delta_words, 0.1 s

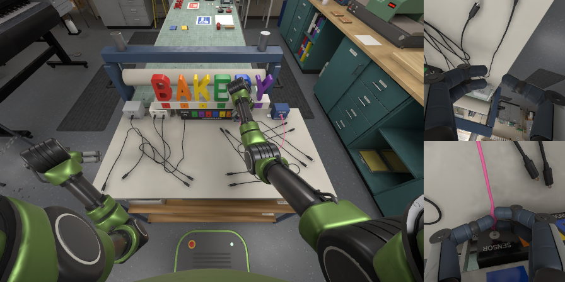R 155 682 619, -14 99 5, -99 -13 -4, 0, tips 0 -9 127, 12 8 131, -12 8 131. L -487 586 317, 12 87 48, -98 19 -10, 21, tips 0 20 130, 12 -18 131, -12 -18 131. Base. Head 0 55. Camera 717, 0 82 57, 100 0 0

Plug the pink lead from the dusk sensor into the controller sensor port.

R up 1 away 9 tipaway 0 close 1t500516490i500483488m500479482 L right 0 close 1t500500500i500500500m500499500 B500500500
